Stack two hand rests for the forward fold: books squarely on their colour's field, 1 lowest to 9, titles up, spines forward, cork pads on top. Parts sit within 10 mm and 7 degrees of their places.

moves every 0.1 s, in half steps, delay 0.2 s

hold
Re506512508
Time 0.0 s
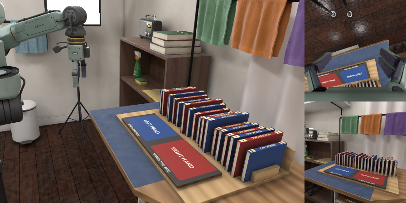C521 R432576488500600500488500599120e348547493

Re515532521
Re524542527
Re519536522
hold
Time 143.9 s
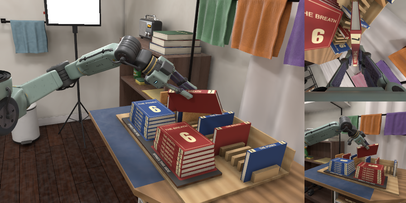C521 R534570452585552505533439572015e413574495

R472524466521532491500
R473524468523530492500
R475522469523530492500
R477522471520530493500
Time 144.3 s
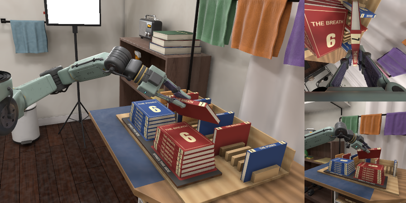C521 R528575444588547493544426551015e405579496

R479518476520528493500
R481516478518524494500
R486512482514518495500
R492508490509512496500
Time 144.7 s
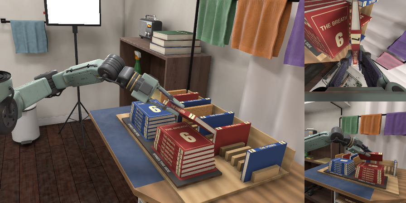C521 R524579438587545482549418530015e399583497

R497510495504506499500
R499514498
R498510499
hold
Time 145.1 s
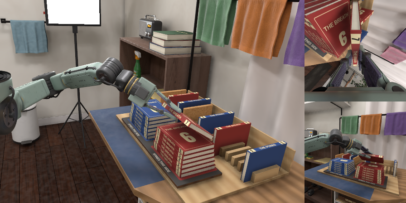C521 R523582437587545479549416524015e398584497

hold
hold
R502514501
R502526501501502498518
R502518501
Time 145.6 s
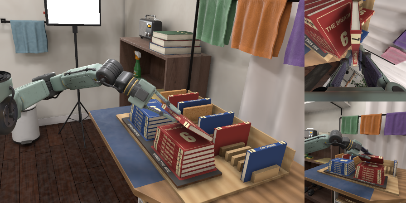C521 R522583437587545479549416524015e398585496

R500506500500500500500
hold
R500500500
hold
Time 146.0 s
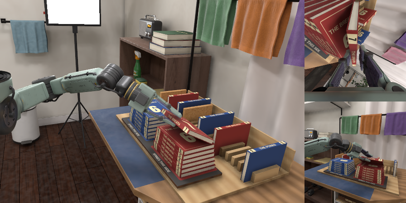C521 R523586437587545478549416524030e397587496

R498502499
R494512498497500505500e498494499
R489522495495500511500e493494502
R485530494494500513500e494498500
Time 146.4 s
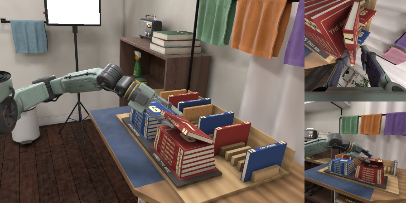C521 R522587437586545478550416524033e397587496

R482534491495500511500e494504498
R478528490496500507500
R474520487
R480512482
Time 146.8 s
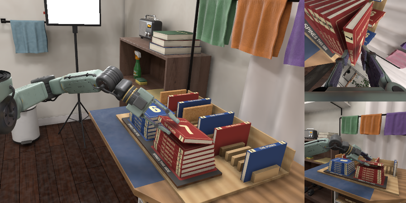C521 R519593435583551476556422527033e395588496

R491506481
R512500495
R527492507
R517486507
